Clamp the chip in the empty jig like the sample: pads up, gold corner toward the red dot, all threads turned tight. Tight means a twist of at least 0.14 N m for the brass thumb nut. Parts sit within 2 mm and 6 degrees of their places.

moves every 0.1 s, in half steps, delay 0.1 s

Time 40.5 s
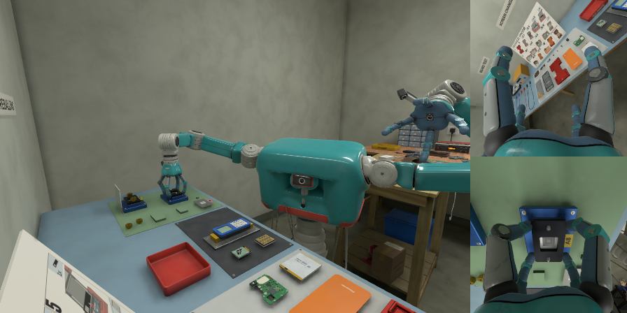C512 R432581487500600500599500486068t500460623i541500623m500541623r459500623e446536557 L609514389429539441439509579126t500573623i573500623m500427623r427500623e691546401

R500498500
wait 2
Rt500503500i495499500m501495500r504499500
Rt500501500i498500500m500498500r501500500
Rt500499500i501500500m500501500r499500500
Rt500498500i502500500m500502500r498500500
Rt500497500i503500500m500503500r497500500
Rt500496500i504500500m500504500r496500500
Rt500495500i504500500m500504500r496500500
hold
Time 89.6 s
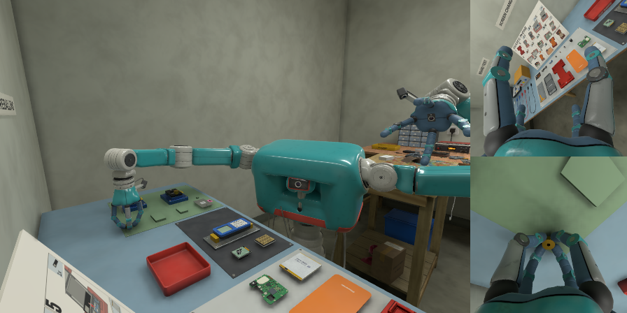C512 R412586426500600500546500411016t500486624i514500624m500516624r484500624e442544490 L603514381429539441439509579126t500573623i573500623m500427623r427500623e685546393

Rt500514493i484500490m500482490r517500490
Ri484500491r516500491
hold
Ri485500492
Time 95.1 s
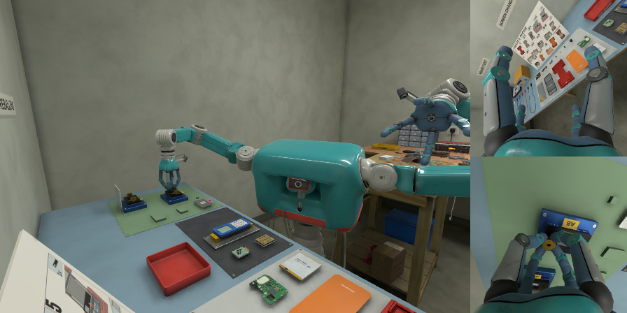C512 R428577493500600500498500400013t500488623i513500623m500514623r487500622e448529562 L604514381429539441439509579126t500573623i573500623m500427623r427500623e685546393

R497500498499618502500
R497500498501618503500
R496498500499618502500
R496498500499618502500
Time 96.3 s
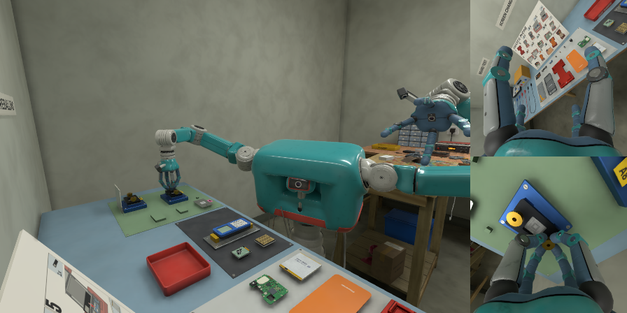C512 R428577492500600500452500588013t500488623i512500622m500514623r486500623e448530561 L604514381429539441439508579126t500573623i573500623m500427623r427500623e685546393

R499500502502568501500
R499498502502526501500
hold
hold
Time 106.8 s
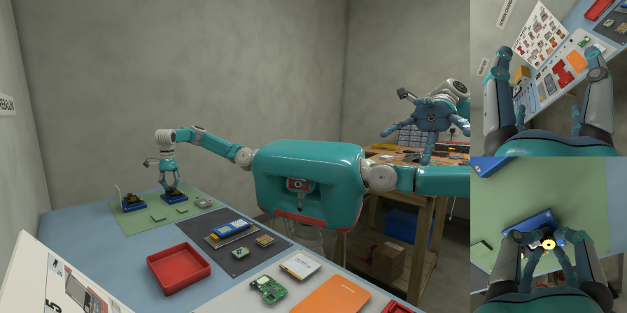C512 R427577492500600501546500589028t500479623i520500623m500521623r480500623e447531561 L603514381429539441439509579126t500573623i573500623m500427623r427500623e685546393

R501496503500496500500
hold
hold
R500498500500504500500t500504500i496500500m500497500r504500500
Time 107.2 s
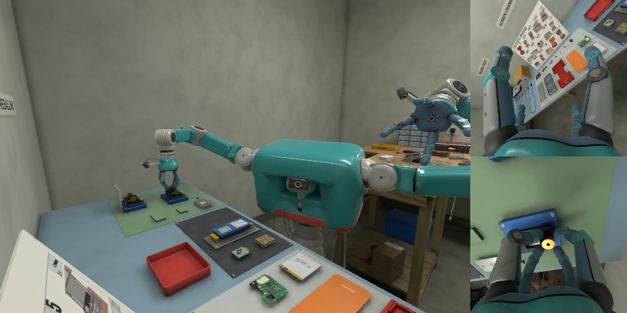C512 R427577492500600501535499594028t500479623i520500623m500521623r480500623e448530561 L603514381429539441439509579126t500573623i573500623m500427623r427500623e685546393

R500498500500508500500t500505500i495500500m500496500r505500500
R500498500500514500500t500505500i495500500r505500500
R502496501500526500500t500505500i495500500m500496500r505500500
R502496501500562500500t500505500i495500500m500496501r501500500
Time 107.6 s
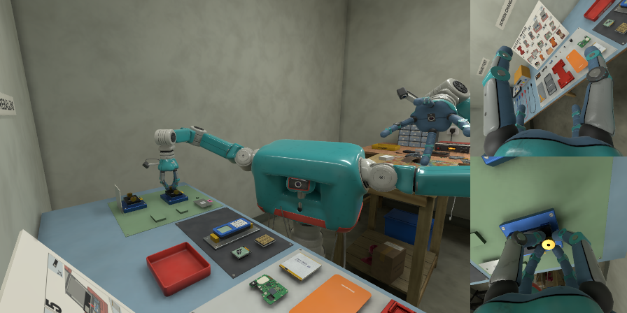C512 R427577492500600501543499590020t500484623i516500623m500518623r483500624e447531561 L603514381429539441439509579126t500573623i573500623m500427623r427500623e685546393

R500498500500598500500t500505500i494500500m500496500r500500499
R500498500502616501500t500501499i498500499m500499499r503500499
R502498501502620501500t500505497i491500495m500491495r511500495
R502498501500620500500t500510494i484500490m500484491r518500491
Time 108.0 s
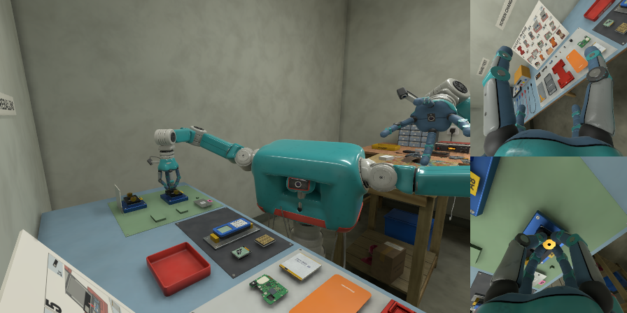C512 R427577492500600501596499529016t500487623i514500624m500516623r485500623e447531561 L603514381429539441439509579126t500573623i573500623m500427623r427500623e685546393

R500498500500620500500t500511494i482500490m500482491r517500491
R500496500502620501500m500484491
R501496498502620501500t500511494i481500489m500482490r517500491
R501496498500620500500t500512493i480500488m500481489r518500490
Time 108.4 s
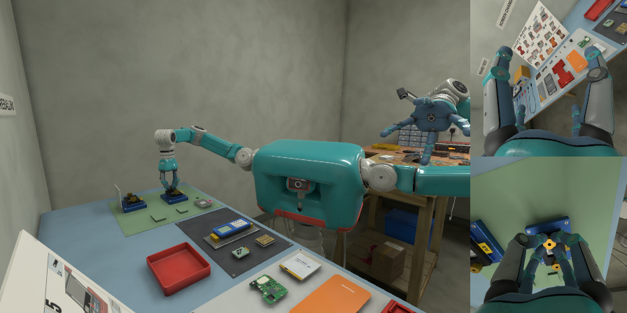C512 R427577493501600501588500452014t500488623i513500623m500515623r487500623e448530561 L603514381429539441439509579126t500573623i573500623m500427623r427500623e685546393

R501496498499620502500
R499496497501620503500m500482490
R499496497500620500500
R499496497500620500500
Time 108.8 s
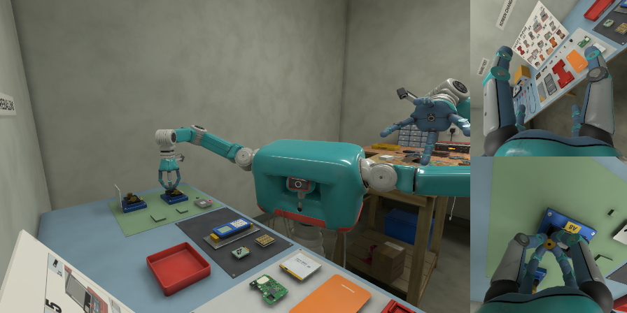C512 R428577493500600500518500402013t500488623i513500623m500514622r487500622e448530561 L603514381429539441439509579126t500573623i573500623m500427623r427500623e685546393

R498496496500620500500
R498496496499620502500
R497496498501620503500
R497496498501620503500
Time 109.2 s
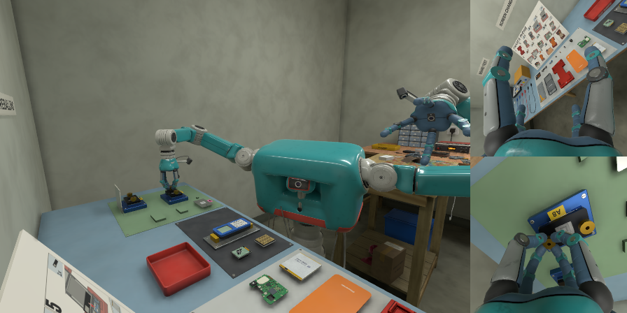C512 R428577493500600500426500432013t500488623i513500623m500514622r487500623e448530562 L604514381429539441439509579126t500573623i573500623m500427623r427500623e685546393

R497496498499622502500
R496496500499620502500
R496496500500620500500
R496496500502620501500
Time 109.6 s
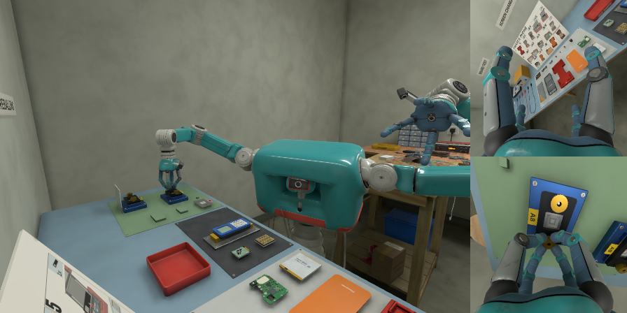C512 R428577492500600500401500515013t500488623i513500623m500514622r487500623e448530562 L603514381429539441439508579126t500573623i573500623m500427623r427500623e685546393

R496496500502620501500
R496496500501620503500
R496496502501622503500
R496496502501620503500
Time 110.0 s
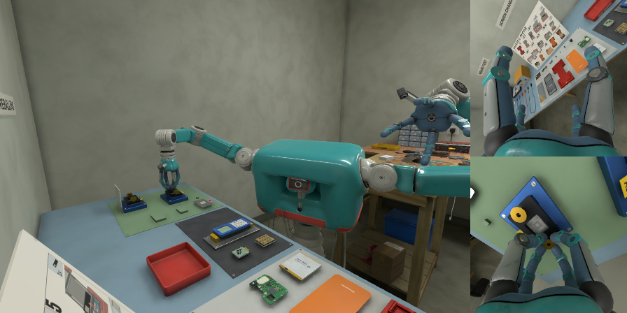C512 R428577492500600500450500587013t500488623i513500623m500514622r486500623e448530561 L603514381429539441439509579126t500573623i573500623m500427623r427500623e685546393

R496496502500612500500
R497496501500570500500
R499496502502528501500
hold
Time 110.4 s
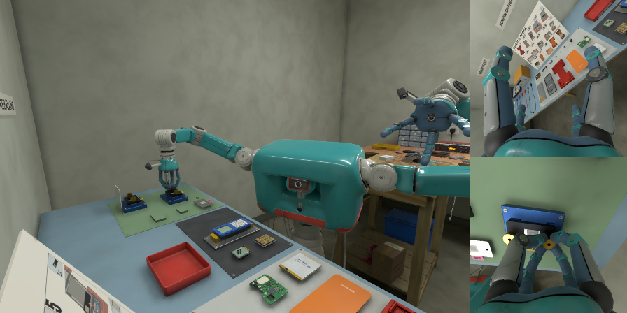C512 R428577492500600500502500600013t500488622i513500623m500515622r486500623e447531561 L603514381429539441439509579126t500573623i573500623m500427623r427500623e685546393

hold
R499496502500496500500t500509495i485500492m501486493r514500493
R499496502500492500500t500503499i495500498m500495498r505500498
R499496502500486500500t500499500i501500500m500501500r499500500
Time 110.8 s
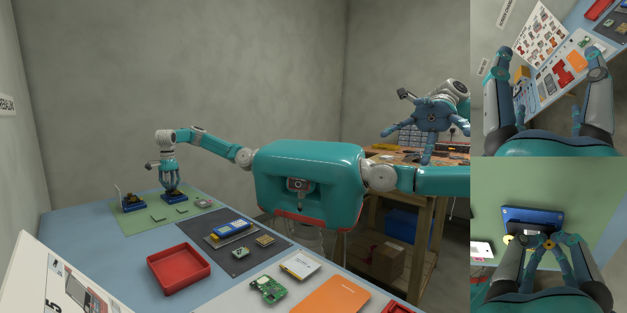C512 R428577492500600501500499600014t500488623i513500623m500515623r486500623e447531561 L603514381429539441439509579126t500573623i573500623m500427623r427500623e685546393

R499496502499474502500t500498500i502500500m500502500r498500500
R499498502499440502500t500497499i503500499m500503499r497500499
R499498502500406500500t500496499i504500499m500504499r497500499
R499498502499392497500t500494500i506500500m500505500r496500499
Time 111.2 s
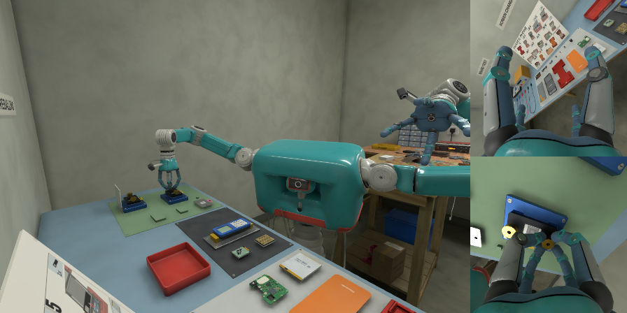C512 R427577492499600501459499591021t500484622i516500622m500518622r482500623e447531561 L603514381429539441439509579126t500573623i573500623m500427623r427500623e685546393

R500498500498390499500m500502501r496500500
R502496501498388499500m500501501r498500501
R502498501500388500500
R502498501500388500500
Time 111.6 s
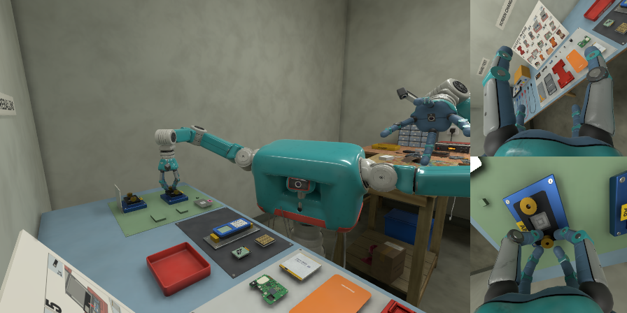C512 R427577492500600500405500531028t500479623i520500623m500521623r479500623e448530561 L603514381429539441439509579126t500573623i573500623m500427623r427500623e685546393

R502498501500388500500
R501498503498388499500
R499498502498390499500
R500496500500390500500
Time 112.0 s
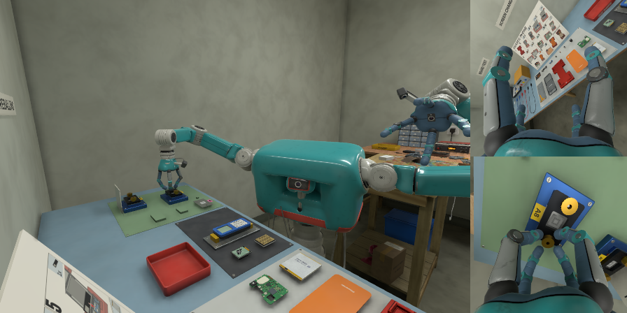C512 R427577492500600500413500450028t500479623i521500623m500521623r479500624e448530562 L603514381429539441439509579126t500573623i573500623m500427623r427500623e685546393

R500498500500388500500
R500498500498388499500
R502498501498388499500
R502498501500388500500
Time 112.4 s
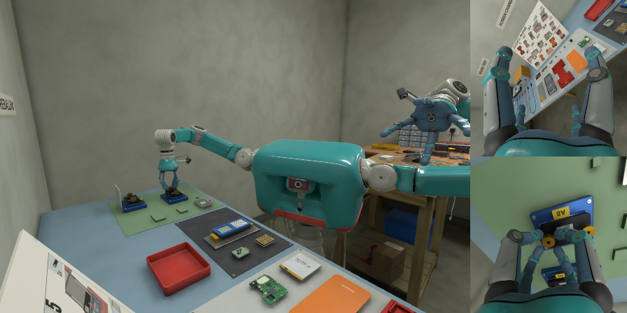C512 R427577492500600500469500405028t500479623i521500623m500521623r479500624e448530561 L603514381429539441439509579126t500573623i573500623m500427623r427500623e685546393

R502498501500388500500
R500498500498388499500
R499496502498388499500
R500496500499388502500
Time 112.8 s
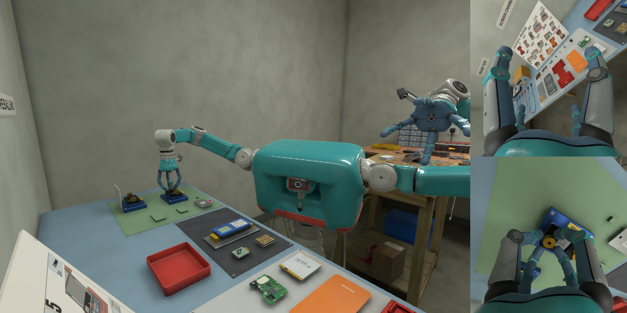C512 R427577492501600500559499419028t500479623i521500623m500521623r479500624e447531561 L603514381429539441439509579126t500573623i573500623m500427623r427500623e685546393

R502498501499390502500
R502498501498390499500
R502496501498388499500
R500498500500388500500
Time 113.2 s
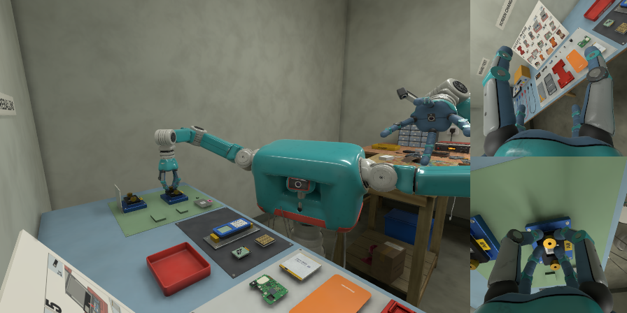C512 R428577492501600500598499478028t500479623i521500623m500521623r479500624e448531561 L603514381429539441439509579126t500573623i573500623m500427623r427500623e685546393

R500498500500388500500
R500498500498388499500
R501498503498388499500e505490503
R501496503499388502500
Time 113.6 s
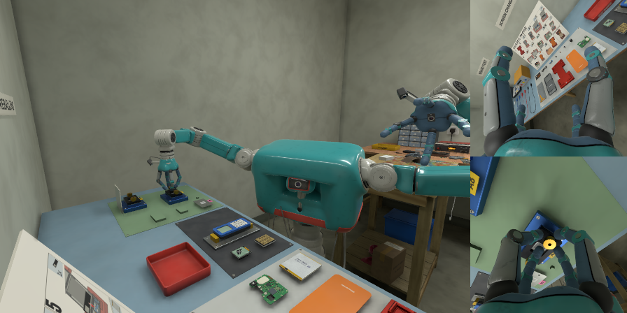C512 R427577492501600500575499567028t500479623i521500623m500521623r479500624e447531561 L603514381429539441439509579126t500573623i573500623m500427623r427500623e685546393

R500496500499398502500
R500498500500436500500
R500498500500476500500
R502498501
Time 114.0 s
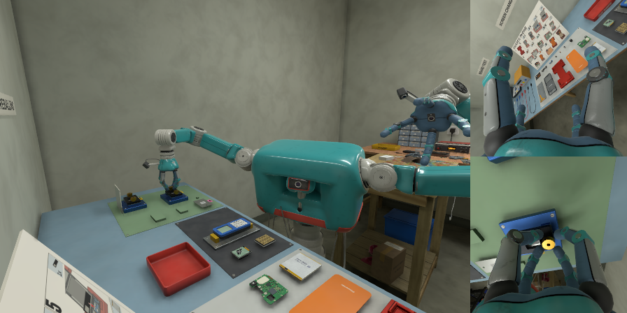C512 R427577492500600501534500594028t500479623i521500623m500521623r479500624e447531561 L603514381429539441439509579126t500573623i573500623m500427623r427500623e685546393

hold
Rt500503500i496500500m500496500r505500499
R500498500500504500500t500504500i495500500m500495500r506500499
R500498500500508500500t500504500m500495500r506500500
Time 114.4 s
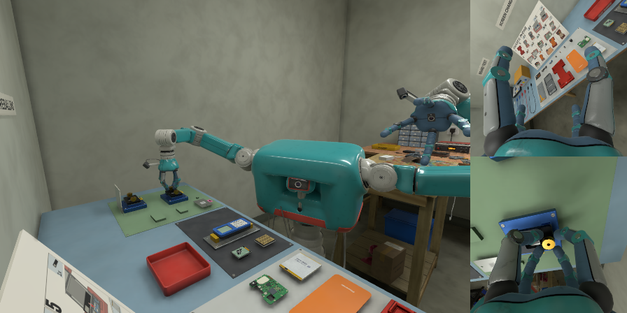C512 R428577492500600501535500594023t500482623i518500623m500518623r482500623e447531561 L603514381429539441439509579126t500573623i573500623m500427623r427500623e685546393

R500496500500514500500t500504500i495500500m500495500r505500500
R499496502500526500500t500504500i495500500m500499500r500500499
R499498502500562500500t500504500i495500500r500500499
R502498501500600500500t500504500i494500500m500500499
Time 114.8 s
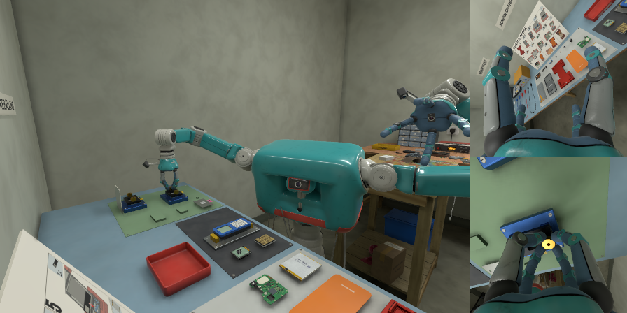C512 R427577492500600501557500582018t500486623i514500624m500517624r483500623e447531561 L603514381429539441439509579126t500573623i573500623m500427623r427500623e685546393

R502498501500616500500t500504500i499500500
R502498501500620500500t500502499i494500497m500493497r505500498
R502498501500620500500t500507496i486500492m500485494r512500495
R503498499500620500500t500511492i479500487m500479489r518500490
